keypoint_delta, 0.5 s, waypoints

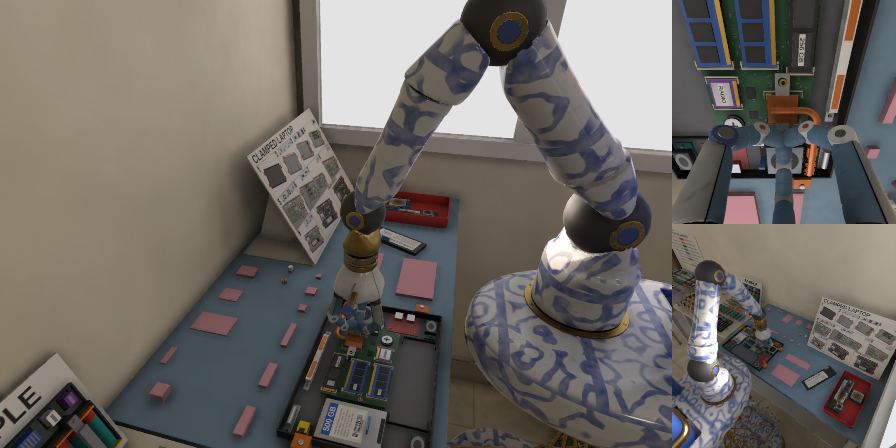R 40 579 611, -1 100 0, -70 -1 71, 0, tips 0 -6 130, 6 3 131, -6 3 130. Base. Camera 1401, 0 50 87, 100 0 0

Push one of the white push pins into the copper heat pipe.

R500491501515500485488500512t500488502i510506502m490506503 B500500500
